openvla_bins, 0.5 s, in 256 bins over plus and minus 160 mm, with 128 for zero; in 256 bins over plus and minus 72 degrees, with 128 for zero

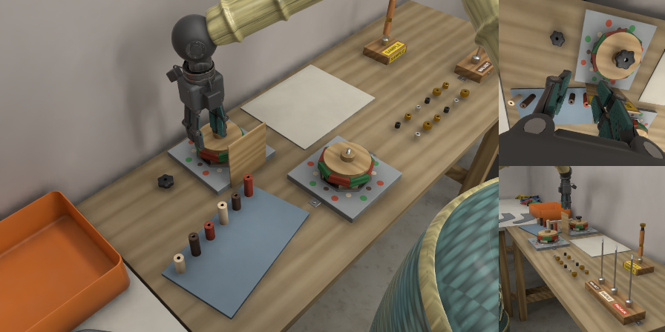R -94 -77 1049, 3 70 71, 79 -46 41, 47. Camera 865, -2 -70 -71

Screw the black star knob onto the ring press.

59 159 156 127 102 102 107
